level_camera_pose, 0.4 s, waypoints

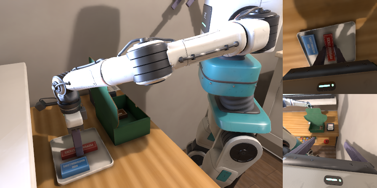R 210 62 1159, -62 68 -39, -41 15 90, 128. L -228 501 546, 0 100 0, -43 0 90, 35. Base. Camera 524, 0 46 89, 100 0 0
R553515540438568461459515590128 L443625387500600500457500590035 B500500500

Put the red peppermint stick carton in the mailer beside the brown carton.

L443586388500600500457500590033
